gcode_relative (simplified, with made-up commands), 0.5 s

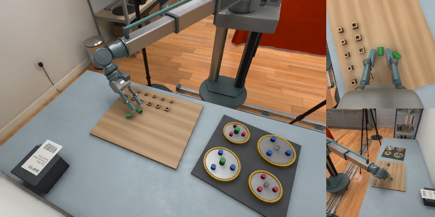R 944 -273 53, 17 62 -77, 96 -27 0, 27. Base. Camera 1369 97 633, -58 -32 -75, -41 91 -7

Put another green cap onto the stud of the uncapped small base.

G91 G1 X0.6 Y1.0 Z-18.2
